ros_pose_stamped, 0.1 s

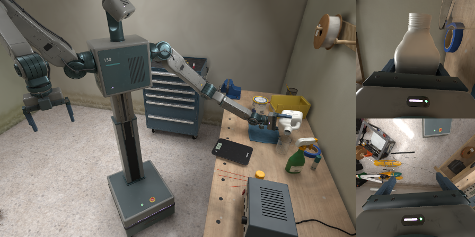R 451 -377 1337, 0 0 -100, 0 100 0, 110. L 638 824 1022, 85 50 16, 10 15 -98, 85. Camera 1218 -298 1768, -72 41 -55, 50 87 0
right_pose: {position: {x: 0.4509, y: -0.3767, z: 1.3373}, orientation: {x: 0.000, y: -1.000, z: 0.001, w: 0.001}}
right_gripper: {position: 0.1100}
left_pose: {position: {x: 0.6378, y: 0.8243, z: 1.0216}, orientation: {x: -0.549, y: 0.342, z: -0.354, w: 0.675}}
left_gripper: {position: 0.0849}

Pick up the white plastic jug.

right_pose: {position: {x: 0.4504, y: -0.3771, z: 1.3374}, orientation: {x: 0.000, y: -1.000, z: 0.000, w: 0.001}}
left_pose: {position: {x: 0.6381, y: 0.8238, z: 1.0243}, orientation: {x: -0.542, y: 0.352, z: -0.346, w: 0.680}}
left_gripper: {position: 0.0809}
